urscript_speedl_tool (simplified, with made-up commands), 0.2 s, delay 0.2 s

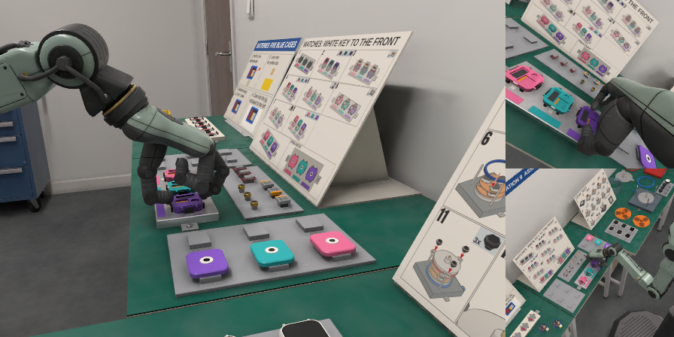R -109 230 600, 1 100 4, 96 -2 27, 23, tips 22 27 129, 22 84 131, 8 54 75, -14 52 67. Camera 1050, -1 28 96, 100 3 0

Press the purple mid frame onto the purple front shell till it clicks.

speedl(in_tool([-0.002, -0.004, 0.030, 0.00, 0.00, 0.00]), a=5)
rq_move(238)
set_thumb([0.000, 0.000, 0.000])
set_index([0.000, 0.000, 0.000])
set_middle([0.000, 0.000, 0.000])
set_ring([0.000, 0.000, 0.000])
